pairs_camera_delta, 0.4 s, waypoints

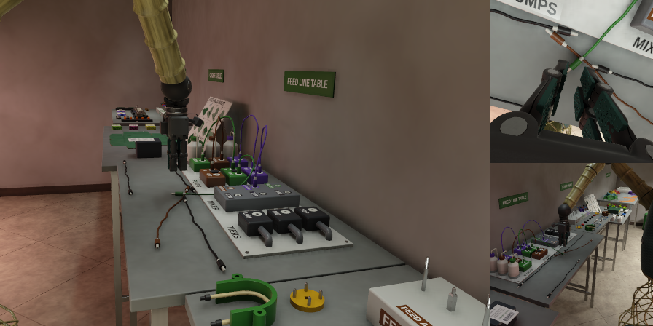R -205 3 1217, -3 97 22, 35 22 -91, 21. Camera 378, 4 -97 -22

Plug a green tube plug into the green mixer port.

position x=-3 y=+18 z=+1 rotation rx=-0.5 ry=-0.4 rz=+1.3
